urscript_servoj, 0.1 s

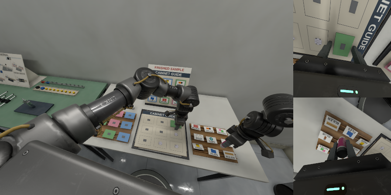R joints 104 50 -121 126 -68 -4 118, 411 -329 104, 0 0 -100, -71 70 0, 25. L joints 86 -18 -116 61 -66 8 87, 505 -82 13, 0 0 -100, 100 10 0, 63. Torso joints 747. Base. Head 16 47. Camera 126 22 638, 66 19 -73, 28 -96 0
servoj([1.8183, 0.8653, -2.1136, 2.2023, -1.1895, -0.0702, 2.0576]) # right
rq_move(197) # right
servoj([1.4948, -0.3099, -2.0315, 1.0650, -1.1535, 0.1427, 1.5193]) # left
rq_move(109) # left
set_torso([0.747])
set_base([0.000, 0.000, 0.0000])
set_head([0.2815, 0.8189])

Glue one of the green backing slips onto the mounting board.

servoj([1.8198, 0.8652, -2.1132, 2.2046, -1.1904, -0.0699, 2.0600]) # right
rq_move(255) # right
servoj([1.5169, -0.2879, -1.9954, 1.1202, -1.1693, 0.1425, 1.5432]) # left
rq_move(108) # left
set_base([0.000, 0.000, -0.0001])
